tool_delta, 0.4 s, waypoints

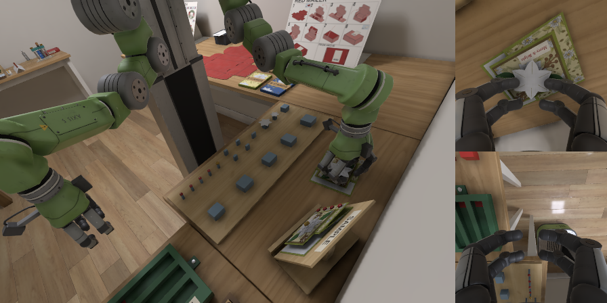R -367 401 242, 2 100 3, -71 0 70, 22, tips 18 -19 131, 18 19 130, -18 19 131, -18 -19 130. L 229 498 390, 1 100 -3, 93 0 37, 34, tips 18 26 131, 18 -24 131, -18 -20 129, -18 21 129. Base. Camera 1312, -12 67 73, 98 18 0

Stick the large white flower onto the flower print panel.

R500500500502501499499t500499500i500500500m500500500r500500500 L500500504499500499510t500505500i500494500m500490501r500510502 B500500500
